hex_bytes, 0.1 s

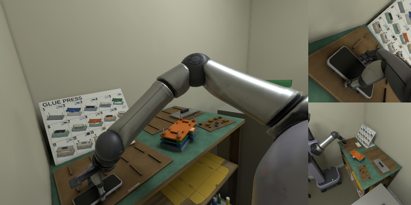R -209 341 346, -6 100 -7, -70 0 71, 64, tips 13 0 105, 18 76 106, 4 77 105, -11 77 102. Base. Camera 366, -2 24 97, 100 10 0

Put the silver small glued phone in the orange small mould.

80080080080080080070C80684B7F77FA7DD7F78007F27FE8007E3800800800800
